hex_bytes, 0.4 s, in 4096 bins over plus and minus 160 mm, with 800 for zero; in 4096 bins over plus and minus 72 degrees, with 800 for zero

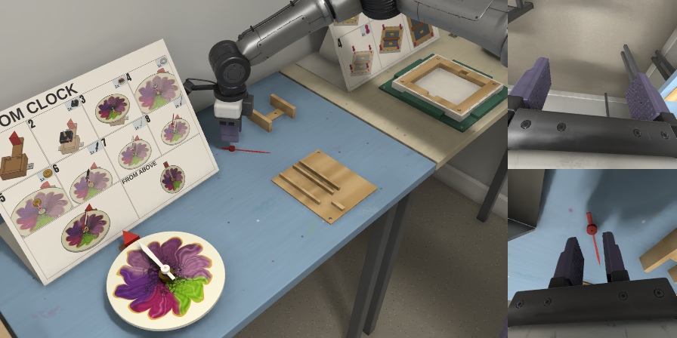R -45 745 920, 0 100 0, 14 0 99, 27. L 332 535 280, 0 100 0, -68 0 74, 94. Base. Camera 798, 0 68 73, 100 -1 0

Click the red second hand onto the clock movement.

8018008DD800800800B73800800800800800800000800800800
